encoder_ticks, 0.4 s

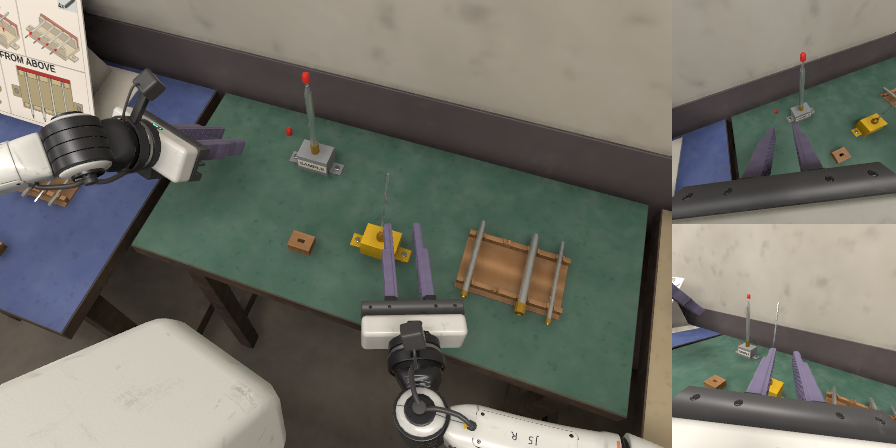R joints 87 48 -106 138 -11 -72 100, 523 -83 138, 94 32 -13, 32 -95 -2, 30. L joints 129 56 -118 111 -97 51 -138, 586 215 173, 67 -22 -71, -31 -95 0, 32. Torso joints 205. Camera 174 -123 797, 45 18 -87, 31 -95 -4
3040,2597,839,3621,1926,1229,3187,30,3515,2682,706,3311,943,2627,481,32,205

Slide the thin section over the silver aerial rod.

3140,2678,872,3613,2227,1314,3098,27,3515,2682,705,3311,942,2627,482,32,205
